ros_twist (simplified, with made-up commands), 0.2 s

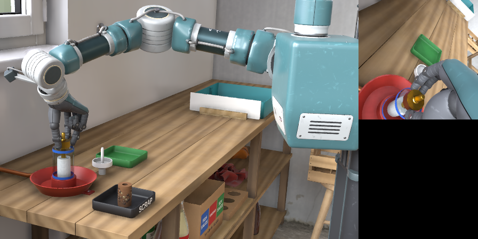R 602 -121 122, 1 -1 -100, -34 -94 0, 31, tips 15 25 125, 25 70 126, 6 72 126, -10 43 57, -22 41 52. Base. Camera 306 1106 502, 1 -97 -25, -100 -2 4

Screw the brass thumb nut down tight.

twist: {linear: {x: 0.000, y: 0.000, z: 0.000}, angular: {x: 0.00, y: 0.00, z: 0.00}}
gripper: {position: 0.017}
thumb: {thumb_x: -0.015, thumb_y: -0.085, thumb_z: 0.055}
index: {index_x: 0.008, index_y: 0.049, index_z: 0.020}
middle: {middle_x: 0.003, middle_y: 0.050, middle_z: 0.025}
ring: {ring_x: 0.000, ring_y: 0.000, ring_z: 0.014}
little: {little_x: 0.000, little_y: 0.000, little_z: 0.000}
cmd_vel: {linear: {x: 0.000, y: 0.000}, angular: {z: 0.00}}
